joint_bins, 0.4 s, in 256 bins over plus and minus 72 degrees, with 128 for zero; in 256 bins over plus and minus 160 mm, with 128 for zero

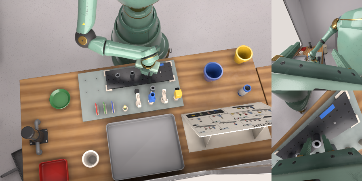R joints 33 35 -53 98 79 -109 132, 405 -209 58, 0 0 -100, 77 63 0, 36. L joints 51 41 -25 109 -69 86 -97, 380 103 523, -26 -96 -7, -87 26 -42, 110. Torso joints 413. Base. Camera 794 -536 1367, -25 17 -96, 54 84 1

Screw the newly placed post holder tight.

133 131 121 129 130 132 42 85 128 128 128 128 128 128 128 255 128 128 128 128
